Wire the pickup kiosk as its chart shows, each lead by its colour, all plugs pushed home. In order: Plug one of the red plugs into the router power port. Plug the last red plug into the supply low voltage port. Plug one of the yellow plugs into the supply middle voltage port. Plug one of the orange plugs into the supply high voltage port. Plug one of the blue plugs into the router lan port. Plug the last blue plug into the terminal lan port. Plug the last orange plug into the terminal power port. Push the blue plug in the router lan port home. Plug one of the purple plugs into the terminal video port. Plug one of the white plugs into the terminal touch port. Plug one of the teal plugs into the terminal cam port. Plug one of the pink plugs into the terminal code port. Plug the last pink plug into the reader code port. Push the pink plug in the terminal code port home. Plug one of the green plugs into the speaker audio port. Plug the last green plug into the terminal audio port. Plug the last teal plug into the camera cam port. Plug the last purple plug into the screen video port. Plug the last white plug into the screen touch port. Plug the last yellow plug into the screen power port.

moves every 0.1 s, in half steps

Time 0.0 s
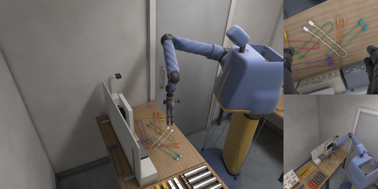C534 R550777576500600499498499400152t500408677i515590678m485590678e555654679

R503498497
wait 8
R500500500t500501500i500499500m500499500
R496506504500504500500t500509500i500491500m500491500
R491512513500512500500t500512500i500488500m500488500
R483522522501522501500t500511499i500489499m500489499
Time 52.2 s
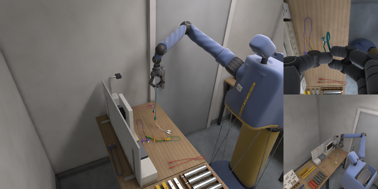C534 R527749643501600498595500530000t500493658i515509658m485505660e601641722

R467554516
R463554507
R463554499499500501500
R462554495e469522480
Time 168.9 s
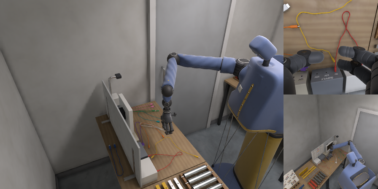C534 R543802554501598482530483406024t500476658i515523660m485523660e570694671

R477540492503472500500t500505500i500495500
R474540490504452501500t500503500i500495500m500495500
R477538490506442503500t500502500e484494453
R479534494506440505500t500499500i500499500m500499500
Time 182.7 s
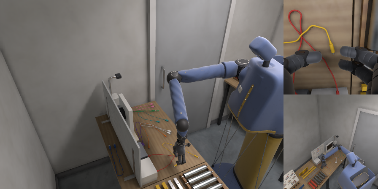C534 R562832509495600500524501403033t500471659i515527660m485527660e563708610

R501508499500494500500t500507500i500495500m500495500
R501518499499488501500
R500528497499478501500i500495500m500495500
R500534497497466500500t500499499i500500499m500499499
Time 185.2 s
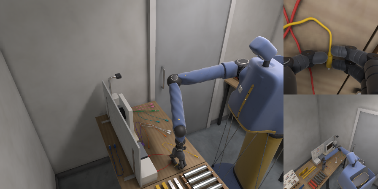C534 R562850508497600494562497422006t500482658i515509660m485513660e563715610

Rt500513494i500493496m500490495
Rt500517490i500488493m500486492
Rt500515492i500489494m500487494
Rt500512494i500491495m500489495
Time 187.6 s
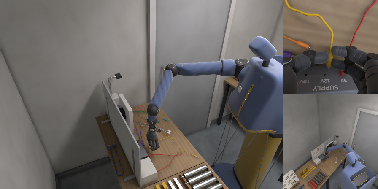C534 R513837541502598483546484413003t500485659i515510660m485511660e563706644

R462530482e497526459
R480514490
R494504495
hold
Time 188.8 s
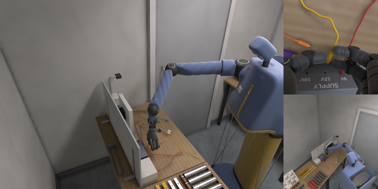C534 R517834543500598483546485413014t500480659i515517660m485517660e563706646

R596444540t500492500
R592430536
R576412529
R563402523501498496500e513446548
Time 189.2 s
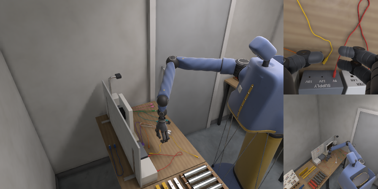C534 R535818550499598482546485413028t500474658i515524660m485524660e566697662

R552398518e513438542
R546408518e513446531
R533430511e509460522
R521460506
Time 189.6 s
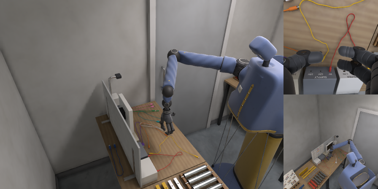C534 R543801554500598482547484413028t500474658i515524660m485524660e569685670

R510480501
R504492498
hold
hold
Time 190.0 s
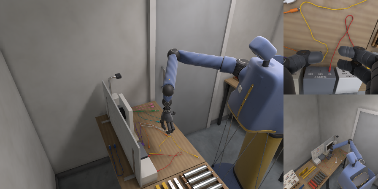C534 R544800554501598482546484413028t500474658i515524660m485524660e570684670

R497516497500498500500t500505500i500495500m500496500
R490534496501492501500t500506500m500495500
R483548495504474501500i500495500m500495500
R480550492507454501500t500503500i500496499m500495500
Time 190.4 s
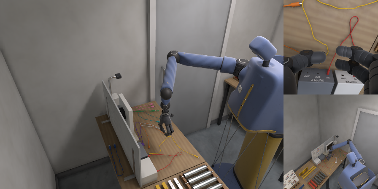C534 R541806554502599484554485417018t500479658i515519660m485520660e568687667

R481550494509442502500t500498500i500499499m500499500e485502448
R486544492509438505500t500502499i500497499m500497499e486496447
R486540495507438507500t500502500i500499500m500499500e488496448
R487538496507440507500t500503499i500498499m500497499e489494449
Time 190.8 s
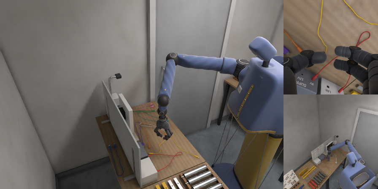C534 R537818553505600492588492453013t500481658i515517660m485517660e565687655

R487540496506438508500t500501501i500500501m500500501
R486544495506438508500
R486542495505444507500
R487542493503452508500
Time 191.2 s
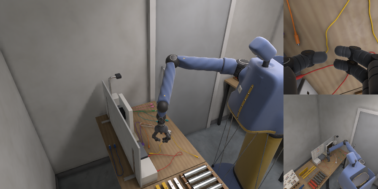C534 R534828552503600497600497495013t500482659i515517660m485517660e564687645

R490534496502466507500
R494522497502480504500
R497508500500490503500
hold
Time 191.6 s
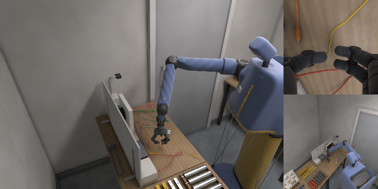C534 R532832552500600498600500509013t500482659i515517660m485517661e563688642

hold
R503498497
Re498498493
hold
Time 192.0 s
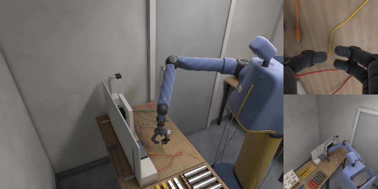C534 R532832552500600498600500509013t500482659i515517660m485517661e563688641

R501502499
R503516500
R501530499
R501548499
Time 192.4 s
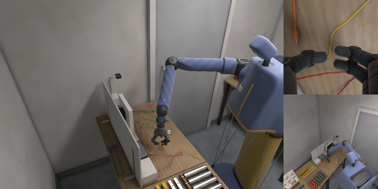C534 R532837552500600498600500509013t500482659i515517660m485517661e563690641

R501558499
R501556499
R501544499
R503528497
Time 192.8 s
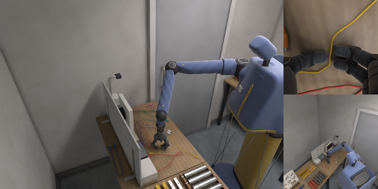C534 R532849552501600498600499509013t500482659i515517660m485517661e562699638

R501514499
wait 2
R503500500
R501502499i500501500
R501498499
hold
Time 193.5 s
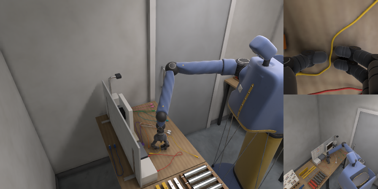C534 R532850552500600498600500509013t500482659i515517660m485517660e562700638

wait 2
Rm500500499
hold
Rt500505500i500495500m500495500
hold
R503500500t500505500i500495500m500495500
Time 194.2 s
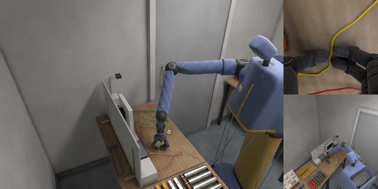C534 R532850552500600498600500509004t500486659i515513660m485513660e562700638

Rt500504500i500495500m500495500
R501500499t500503500i500495500m500495500
Rt500504500i500495500m500495500
Rt500504500i500495500m500495500
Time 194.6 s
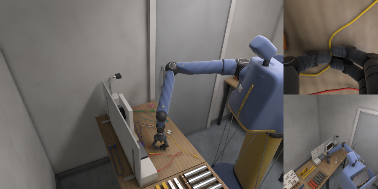C534 R532850552500600498600500509000t500490659i515508660m485508660e562700638

Rt500504500i500495500m500495500
Rt500500499i500495500m500495500
Rt500503498i500498499m500497498
Rt500506496i500496497m500495496
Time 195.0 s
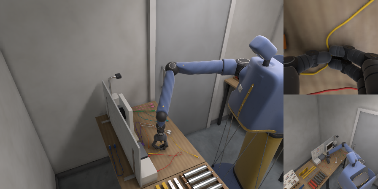C534 R532850552500600498600500509000t500490659i515506660m485506661e562700638

Rt500509495i500494496m500494496
R504500498
R512492505
R522482512
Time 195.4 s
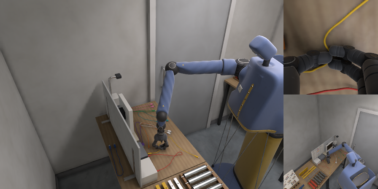C534 R533849553500600498600500509000t500491659i515506660m485505660e562700639

R536466523500498500500
R554452530
R561442526500496500500
R564438513501494499500
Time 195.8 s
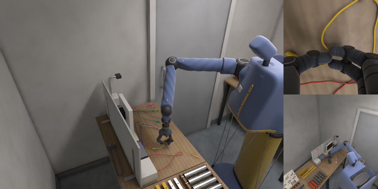C534 R544839558499600498599501511000t500491659i515506660m485505660e564693648

R559432495501494499500e503452511
R553430478501494499500
R548428468501494499500
R551432465
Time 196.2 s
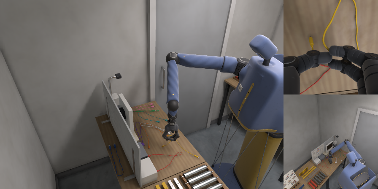C534 R555825554499600498599501515000t500491659i515506660m485505660e564683649

R553446457501494499500
R560472447501492499500e495488455
R558504440501494499500e493506439
R555526437501494499500
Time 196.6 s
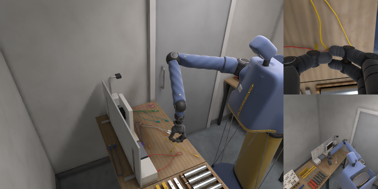C534 R565820545500600498598501519000t500491659i515506660m485505660e563679640

R550542440500494497500
R546552444499494499500
R542562452
R538568456500496500500
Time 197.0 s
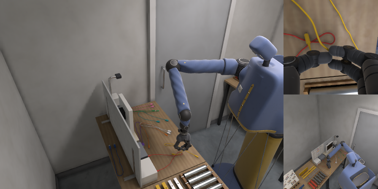C534 R576833532501600498597499523000t500491659i515505660m485505660e562690627

R531570463500496500500e498556449
R528566469499496501500
R520548475
R515532487
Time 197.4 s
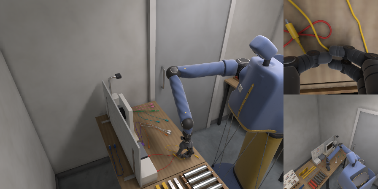C534 R581846526501600498597499525000t500491659i515505660m485505660e562700617

R507512493
R504504498
hold
R501498499
hold
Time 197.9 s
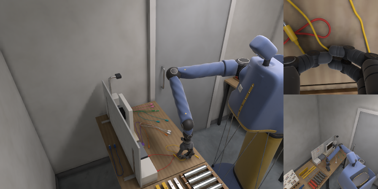C534 R581847525501600498597500525000t500491659i515505660m485505660e562702617

R505490494500496500500
R509482487501492501500
R517476475501486501500
R528476463500478500500
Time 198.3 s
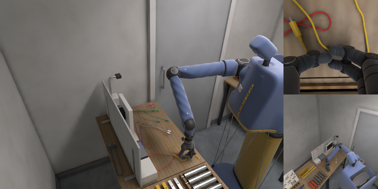C534 R583844523500600498595500531000t500491659i515505660m485505660e562700614

R534484455500472500500
R535496453500470500500e505494445
R531510455500472500500
R527520462500476500500
